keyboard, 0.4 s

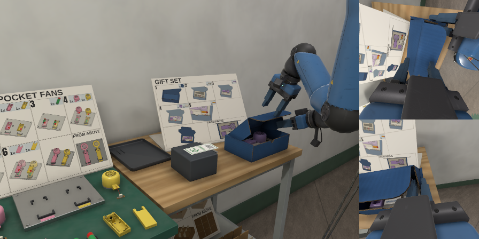R 420 367 1099, -56 39 73, 79 -2 61, 14. L 347 281 1029, -25 91 34, 54 42 -72, 50. Base. Camera 468, 1 31 95, 100 -2 0

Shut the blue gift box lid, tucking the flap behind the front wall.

R> d22 r8 s15 k2 q2 l1
